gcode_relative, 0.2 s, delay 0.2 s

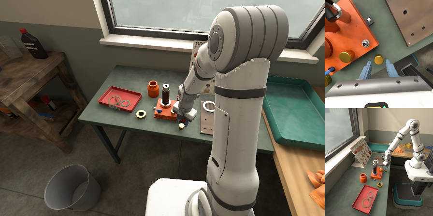R 462 83 43, 1 0 -100, -56 -83 0, 40. Base. Camera 0 156 684, 66 5 -75, 8 -100 0

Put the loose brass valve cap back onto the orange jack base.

G91 G1 X0.5 Y0.1 Z-7.4 A0.0 B0.0 C0.0 S17.0
